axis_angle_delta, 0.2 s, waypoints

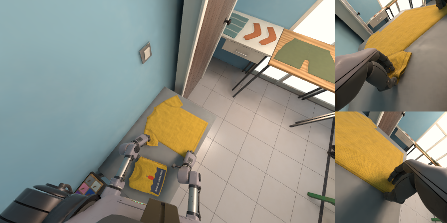R 243 -136 17, 9 -4 -100, 95 -29 10, 32, tips 15 23 125, 23 70 125, 5 70 126, -13 71 121, -33 71 110. L 265 208 15, -1 -7 -100, -89 45 -3, 20, tips 15 -32 122, 22 -66 124, 5 -69 124, -13 -67 122, -32 -67 109. Base. Camera 214 14 970, 35 9 -93, 25 -97 0

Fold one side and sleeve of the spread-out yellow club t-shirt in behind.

right position: -0.1 0.0 -0.2; rotation: -0.65 -0.75 -0.14 0.2; gripper: 3.3; thumb: 0.1 -0.1 0.0; index: 0.0 0.0 0.0; middle: 0.0 0.0 0.0; ring: 0.0 0.0 0.0; little: 0.0 0.0 0.0
left position: -0.1 0.0 0.0; gripper: 2.3; thumb: 0.0 0.4 0.1; index: 0.1 0.0 0.0; middle: 0.0 0.1 0.0; ring: 0.0 0.2 0.0; little: 0.1 0.2 0.0
base: 0.0 0.0 0.0
